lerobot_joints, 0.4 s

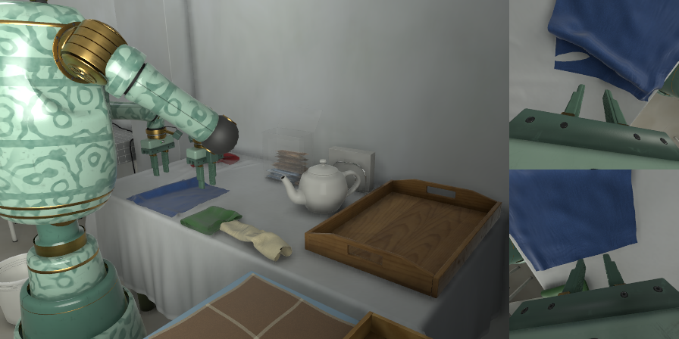R joints 53 23 -70 93 88 -112 10, 433 -91 57, -1 1 -100, 100 -1 -1, 34. L joints 53 32 -73 102 88 -108 18, 413 132 61, 0 0 -100, -99 -14 0, 34. Torso joints 347. Base. Camera -338 -1048 495, 68 66 -31, 68 -73 -5
{"right_j1.pos": 52.6, "right_j2.pos": 22.8, "right_j3.pos": -70.1, "right_j4.pos": 93.2, "right_j5.pos": 87.6, "right_j6.pos": -111.8, "right_j7.pos": 9.6, "right_grip.pos": 31, "left_j1.pos": 53.2, "left_j2.pos": 32.0, "left_j3.pos": -73.3, "left_j4.pos": 102.2, "left_j5.pos": 87.9, "left_j6.pos": -108.1, "left_j7.pos": 17.8, "left_grip.pos": 31, "t1.pos": 346.6, "forward.pos": 0.0, "left.pos": 0.0, "turn_left.pos": 0.0}

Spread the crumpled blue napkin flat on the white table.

{"right_j1.pos": 56.4, "right_j2.pos": 14.0, "right_j3.pos": -67.2, "right_j4.pos": 71.1, "right_j5.pos": 83.5, "right_j6.pos": -104.8, "right_j7.pos": -6.2, "right_grip.pos": 28, "left_j1.pos": 55.3, "left_j2.pos": 24.8, "left_j3.pos": -71.0, "left_j4.pos": 85.7, "left_j5.pos": 85.7, "left_j6.pos": -104.0, "left_j7.pos": 14.6, "left_grip.pos": 28, "t1.pos": 346.6, "forward.pos": 0.0, "left.pos": 0.1, "turn_left.pos": 0.0}
